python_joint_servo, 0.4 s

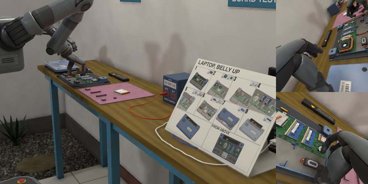R joints 114 47 -121 137 57 -70 142, 453 -49 44, -3 1 -100, 93 -38 -4, 16, tips 17 24 108, 26 69 109, 6 44 75, -13 40 67. L joints 30 70 -14 91 115 -71 -53, 590 320 123, 11 -24 -97, -38 89 -26, 96, tips 17 13 122, 29 -106 123, 6 -107 125, -18 -107 121. Torso joints 568. Base. Camera -519 -1682 490, 63 73 -27, 76 -65 0
right.servo_j([1.995, 0.825, -2.118, 2.388, 1.002, -1.226, 2.476])
right.gripper.move(0.016)
right.move_thumb(0.017, 0.024, 0.108)
right.move_index(0.026, 0.069, 0.109)
right.move_middle(0.006, 0.044, 0.075)
right.move_ring(-0.013, 0.040, 0.067)
left.servo_j([0.523, 1.229, -0.252, 1.591, 2.012, -1.244, -0.928])
left.gripper.move(0.096)
left.move_thumb(0.017, 0.013, 0.122)
left.move_index(0.029, -0.106, 0.123)
left.move_middle(0.006, -0.107, 0.125)
left.move_ring(-0.018, -0.107, 0.121)
torso.move(0.568)
base.move(0.000, 0.000, 0.000)

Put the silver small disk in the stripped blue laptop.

right.servo_j([2.021, 1.127, -2.236, 2.475, 0.866, -1.142, 2.249])
right.gripper.move(0.034)
right.move_thumb(0.017, 0.012, 0.111)
right.move_index(0.027, 0.081, 0.112)
right.move_ring(-0.013, 0.040, 0.066)
left.servo_j([0.524, 1.229, -0.252, 1.592, 2.012, -1.245, -0.927])
